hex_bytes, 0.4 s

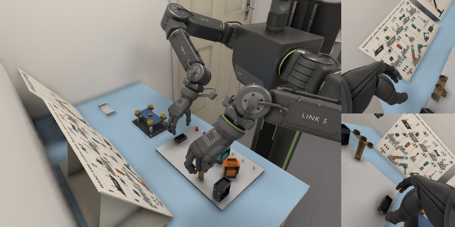R 17 487 602, 0 100 0, -79 0 -62, 58, tips 12 4 104, 20 74 106, 5 74 105, -8 34 56, -18 32 50. L 63 407 350, 0 100 0, 96 0 29, 32, tips 13 -17 105, 20 -62 105, 5 -62 105, -9 -34 56, -18 -33 50. Base. Camera 557, -2 57 82, 100 4 0

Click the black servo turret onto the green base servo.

7FF8079518118277FD481800800800800800800800800800800800800800800800800800800800800800996800800800800800800800800800800800800800800800800800800
